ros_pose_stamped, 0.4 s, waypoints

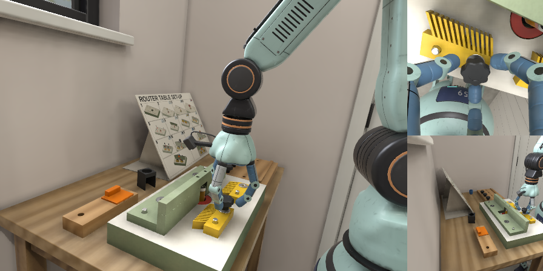R 249 7 66, 1 0 -100, -25 -97 0, 42, tips 0 -29 146, 25 14 146, -25 14 147. Base. Camera 167 481 312, 29 -93 -23, -94 -32 10
pose: {position: {x: 0.2494, y: 0.0066, z: 0.0656}, orientation: {x: 0.992, y: -0.127, z: 0.003, w: 0.001}}
gripper: {position: 0.0418}
thumb: {thumb_x: 0.0000, thumb_y: -0.0288, thumb_z: 0.1462}
index: {index_x: 0.0251, index_y: 0.0144, index_z: 0.1463}
middle: {middle_x: -0.0252, middle_y: 0.0143, middle_z: 0.1466}
base: {forward: 0.0000, left: 0.0000, turn_left: 0.000}

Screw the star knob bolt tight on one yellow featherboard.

pose: {position: {x: 0.2491, y: 0.0064, z: 0.0655}, orientation: {x: 0.939, y: 0.345, z: 0.004, w: 0.000}}
thumb: {thumb_x: 0.0000, thumb_y: -0.0281, thumb_z: 0.1462}
index: {index_x: 0.0254, index_y: 0.0144, index_z: 0.1463}
middle: {middle_x: -0.0250, middle_y: 0.0143, middle_z: 0.1465}
